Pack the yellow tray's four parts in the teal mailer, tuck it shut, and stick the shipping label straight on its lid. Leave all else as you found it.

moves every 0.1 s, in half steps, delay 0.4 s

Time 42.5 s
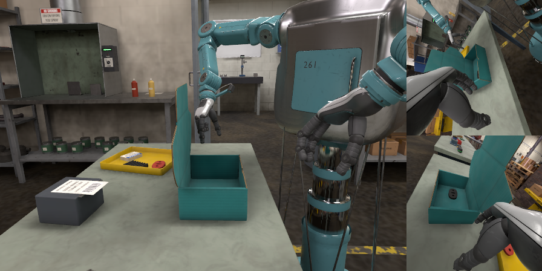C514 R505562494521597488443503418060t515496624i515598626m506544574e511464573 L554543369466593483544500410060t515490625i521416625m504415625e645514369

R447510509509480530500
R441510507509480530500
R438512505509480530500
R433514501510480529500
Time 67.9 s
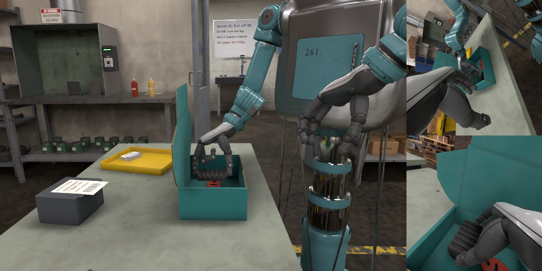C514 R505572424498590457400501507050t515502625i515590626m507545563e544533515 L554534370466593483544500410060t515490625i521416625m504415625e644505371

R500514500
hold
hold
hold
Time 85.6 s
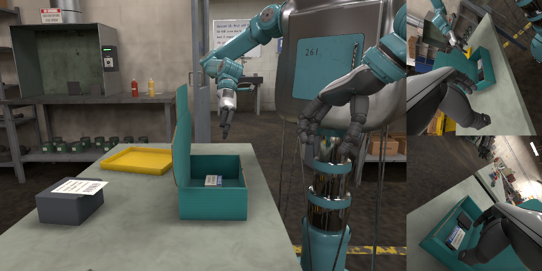C514 R516552461482598495498494400039t515510624i515584626m506543574e511497559 L554534370466593483544500410060t515490625i521416625m504415625e644505371

R489502486499468514500
R487502487499470514500
R488502488500472512500
R490500492499480510500
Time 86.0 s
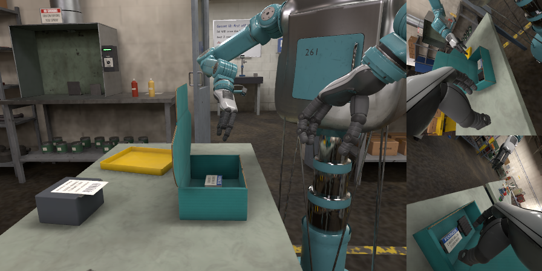C514 R514552458474596491523497403039t515510624i515584626m506543574e508496556 L554534370466593483544500410060t515490625i521416625m504415625e644505371

R497500495499488505500
hold
hold
hold
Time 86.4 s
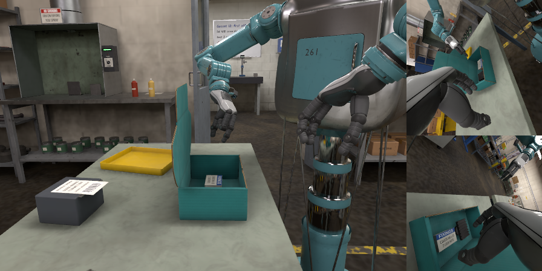C514 R511552455467593484542499409039t515510624i515584626m506543574e506494554 L554534370466593483544500410060t515490625i521416625m504415625e644505371

Rt500498500i501503500m500500504
Rt500491501i502510501m499502520
Rt500484500i504514500m498522541
Rt500482498i505517498m498555544
Rt500487498m499553529
Rm500540509
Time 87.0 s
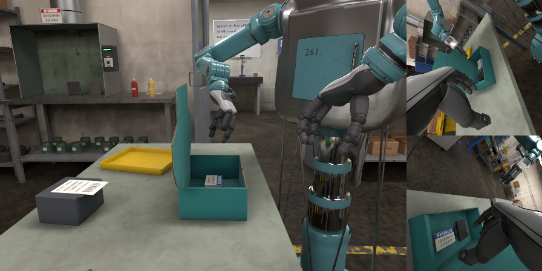C514 R511552455467593483544500410041t515509624i515586626m506543577e506494554 L554534370466593483544500410060t515490625i521416625m504415625e644505371

Rm500518500
hold
hold
hold
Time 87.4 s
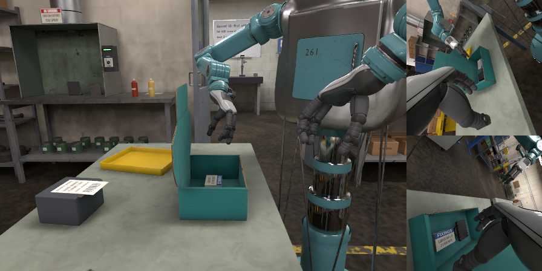C514 R511552455467593483544500410095t515489623i520605624m504594626e506494554 L554534370466593483544500410060t515490625i521416625m504415625e644505371

Rm500501500 B501503496
B502507487
R499500498 B502512475
B503518465
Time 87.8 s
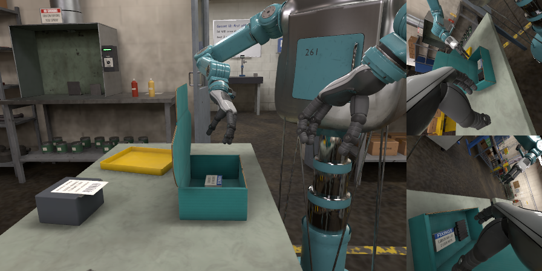C514 R511552455467593483544500410096t515488623i521605624m504606625e506494554 L554534370466593483544500410060t515490625i521416625m504415625e644505371

B504523455
B505527447
B507530439
B508533433
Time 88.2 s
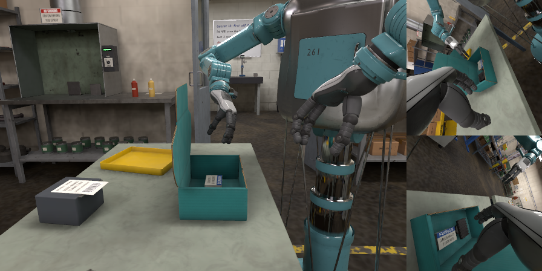C514 R512552458466593486538500407096t515488623i521605624m504606625e514494556 L549534370465593486538500407060t515490625i521416625m504415625e639505364

B508535429
B508537426
B509538424
B509538424
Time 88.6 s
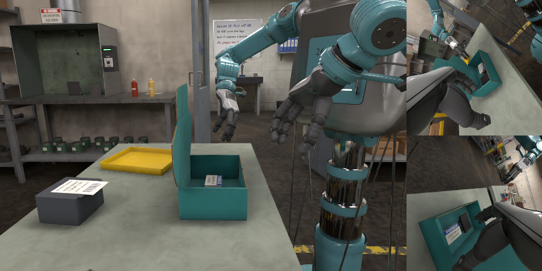C514 R515552465464593492520500402096t515488623i521605624m504606625e535494562 L535534372463593492520500402060t515490625i521416625m504415625e622505350

B508536426
B508535430
B507533435
B506529441
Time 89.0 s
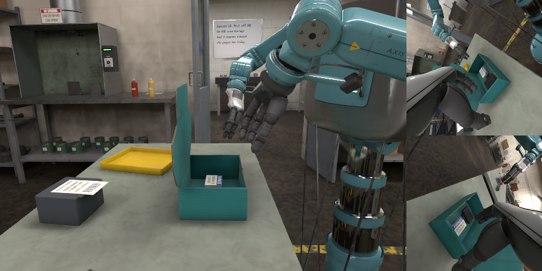C514 R521552473463593501496500400096t515488623i521605624m504606625e563494563 L518534378463593501497500400060t515490625i521416625m504415625e598505336

B505525448
B505521457
B503517467
B502511477
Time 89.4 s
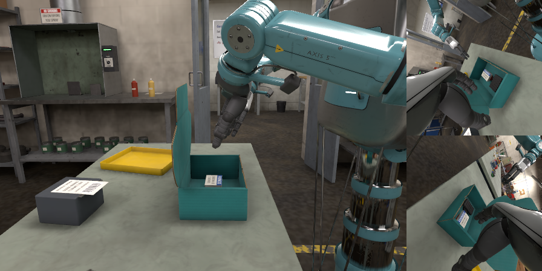C514 R527552479464593509476500403096t515488623i521605624m504606625e587494558 L505534386464593509476500403060t515490625i521416625m504415625e575505329

B501506488
hold
hold
hold
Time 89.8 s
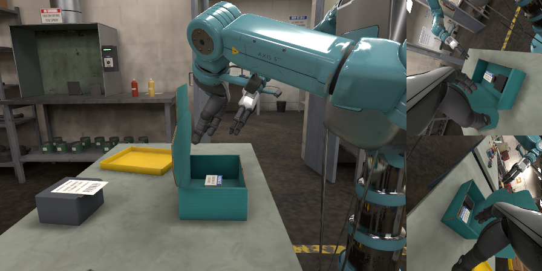C514 R531552482465593513465500406096t515488623i521605624m504606625e599494554 L499534392465593513466500406060t515490625i521416625m504415625e562505327

hold
hold
hold
hold
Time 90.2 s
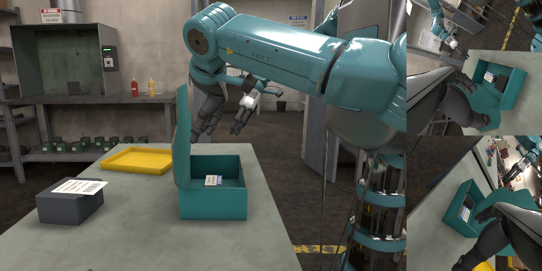C514 R531552482465593513465500406096t515488623i521605624m504606625e599494553 L499534392465593513465500406060t515490625i521416625m504415625e561505327

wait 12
R487488501500490500500t500507501i500494501m500498500
R472476500500480500500t500512501i500488501m500492500
R460466499500472500500t500515501i500485501m500488500
R454458497500466500500t500513500i500488500m500488500
R450454498500462500500t500506500i500495500m500488500
R450454498500462500500t500506500i500495500m500489500
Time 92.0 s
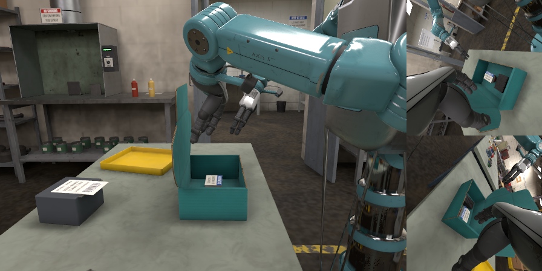C514 R529550482464593511470500405096t515492624i521601625m504605625e597492553 L499534392465593513465500406060t515490625i521416625m504415625e561505327

R450456498500464500500t500506500i500497500m500499500
R455460499500466500500t501510500i500494500m500501500
R464466498500472500500t500501500i500499500m500499500
R474476499500480500500t500504500i500497500m500494500
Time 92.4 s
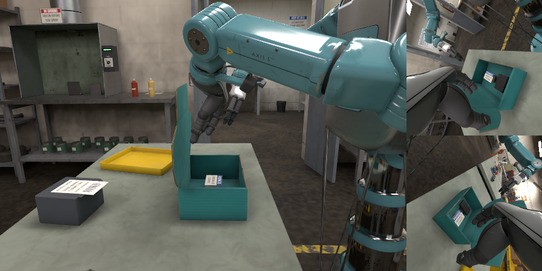C514 R520543482463593503491500400069t515505624i521588625m504592625e590489552 L499534392465593513465500406060t515490625i521416625m504415625e561505327

R487488498t500496500i500501500m500496500
Rt500497500
R500500500
hold
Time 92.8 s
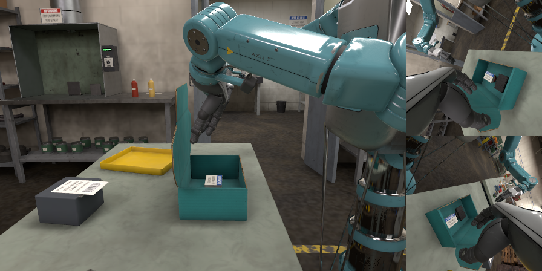C514 R510533481463593493518500402058t515512624i521583625m504587625e579487546 L499534392465593513465500406060t515490625i521416625m504415625e561505327

hold
hold
R488498491499490503500 L493496509501508502500
R473496482499480503500 L487492517502518503500
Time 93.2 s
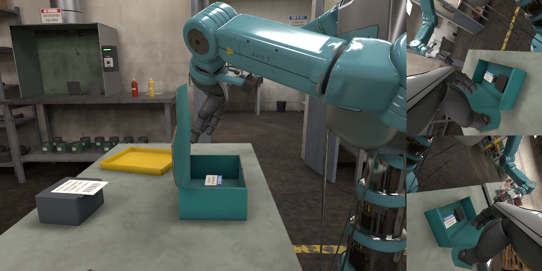C514 R509533481464593492520500402060t515510624i521584625m504584625e578487546 L499534392465593513465500406060t515490625i521416625m504415625e561505327

R459494471499472505500 L478488522502526503500
R450494467499468505500 L472488526502530503500
R437498473499472505500 L457492526503526505500
R429506482500478504500 L445502521502518503500
R448532491501488502500 L456528512499510503500
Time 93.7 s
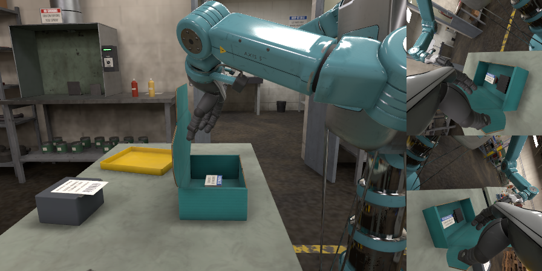C514 R504532477463592487533500406060t515509624i521584625m504584625e572488540 L496533395465592518454500411060t515490625i521416625m504415625e557504331

R475552497 L475550506
R493550500501508502500 L492548502500492500500
R499532498501516502500 L499532503500484500500
R501518497500526500500 L502518503498476501500
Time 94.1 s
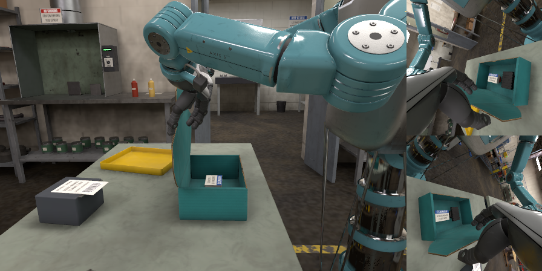C514 R491534472464591479548500412060t515509624i521584625m504584625e560488526 L487534400466591525442500419060t515490625i521416625m504415625e549501342

R503510493500532500500e522506529 L503510505498468501500
R508504493500536500500e525502534 L509506507501464502500
R510502494500538500500e527502533 L513502506501462502500
R512502493498538501500e525502529 L513502506500462500500
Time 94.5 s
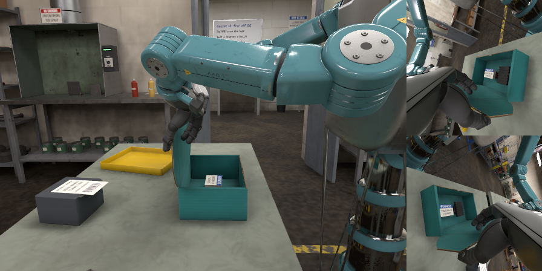C514 R490542472461591484538500408060t515509624i521584625m504584625e561492526 L485542401464591521450500413060t515491625i521416625m504415625e551504342

R511502491498536501500t501501500 L513502506502464499500
R512502488500536500500 L512502509502464499500
R511502487500538500500t502502500 L512502512500462500500t502499500m499500500
R511500487500538500500m499501500 L513500513500462500500
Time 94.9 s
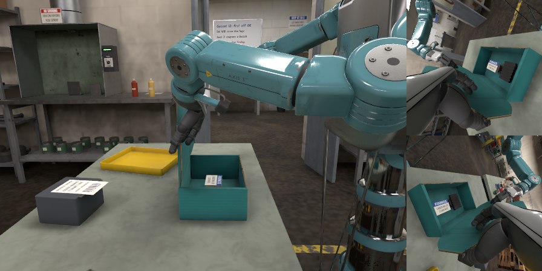C514 R492543471458591495512500401061t514508624i521584625m505584625e567492532 L488543401459591509476499403061t514492624i521416625m505416625e557509337

R511500484498538501500t503502500 L512500516501462502500t503498500
R511500479498538501500t503502501m499502501 L511500519501462502500m499498500
R509500476499538498500m499503501 L512500523500462500500m499497501
R508500470499536498500 L512500528500464500500t503499500m499496501
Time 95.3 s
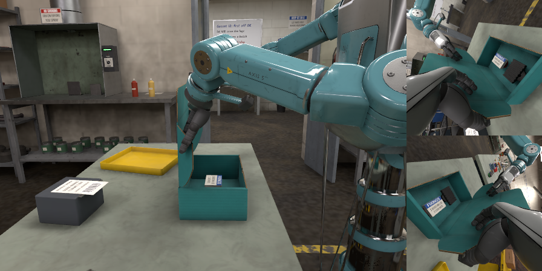C514 R494543469458591507485501401060t514509624i521584625m505583625e569492536 L490543403458591498503499400060t514491624i521416625m505417625e562512336

R507500465500534500500 L511500533500466500500
R506500459499528503500t502502500 L510500540500472500500m499496500
R501500455500520500500 L509500546500482500500
R498500454 L505500546
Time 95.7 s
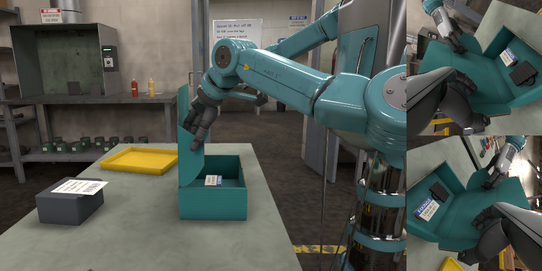C514 R497543464462591518459500409060t515509625i521584625m504584626e570496533 L493543407460591487530500405059t515491624i521416625m504417625e564517340

R497502460500500500500 L501502541500500500500
R499500475m500501499 L501500525
R499500491m500499500 Lm500499500
Rm501499500 L499500503t502498501
